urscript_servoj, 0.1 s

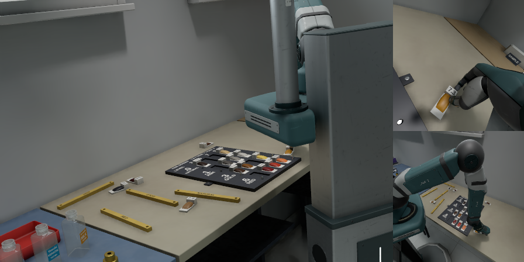R joints 23 56 120 -28 20, 501 -163 27, 3 21 -98, 77 -63 -11, 8, tips 15 30 124, 15 63 125, 7 44 74. Torso joints 799. Base. Camera -978 708 582, 92 -31 -26, -34 -93 -11
servoj([0.4078, 0.9783, 2.0866, -0.4882, 0.3484])
rq_move(233)
set_thumb([0.015, 0.030, 0.124])
set_index([0.015, 0.063, 0.125])
set_middle([0.007, 0.044, 0.074])
set_torso([0.799])
set_base([0.000, 0.000, 0.0000])

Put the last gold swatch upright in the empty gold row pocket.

servoj([0.4071, 0.9896, 2.0796, -0.4931, 0.3496])
rq_move(243)
set_thumb([0.015, 0.031, 0.124])
set_index([0.016, 0.059, 0.125])
set_base([0.000, 0.000, 0.0001])
